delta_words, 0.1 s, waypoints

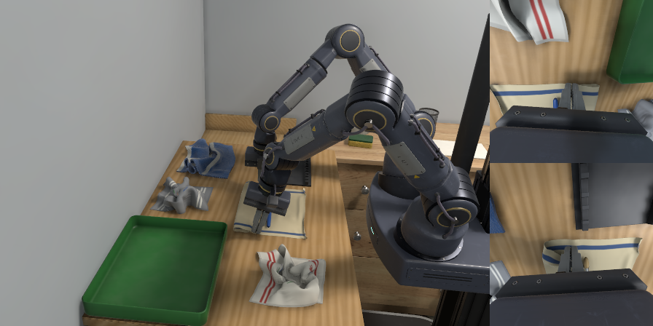R 71 690 1200, 0 100 0, 99 0 -13, 2. L 48 689 971, -24 97 3, -96 -24 14, 2. Base. Camera 706, 1 46 89, 100 -2 0

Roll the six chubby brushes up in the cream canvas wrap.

R right 1 up 4 away 1 tipaway 0 close 2 L up 3 away 1 tipaway 0 close 2 B500500500
